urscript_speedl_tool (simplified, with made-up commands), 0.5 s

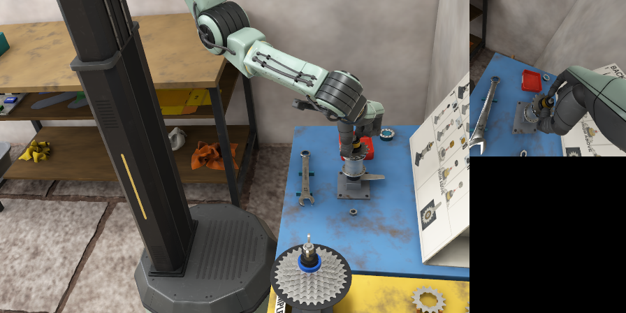R 183 728 903, 2 100 3, 56 -4 83, 19, tips 23 29 128, 24 81 130, 8 54 76, -13 52 68. Base. Camera 1679, -9 62 78, 99 14 0

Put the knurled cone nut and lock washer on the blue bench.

speedl(in_tool([0.001, -0.005, -0.001, 0.00, -0.06, 1.44]), a=5)
rq_move(218)
set_thumb([0.000, 0.003, 0.000])
set_index([-0.002, 0.000, 0.003])
set_middle([0.000, -0.004, 0.026])
set_ring([0.000, -0.008, 0.022])
set_base([0.000, 0.000, 0.000])
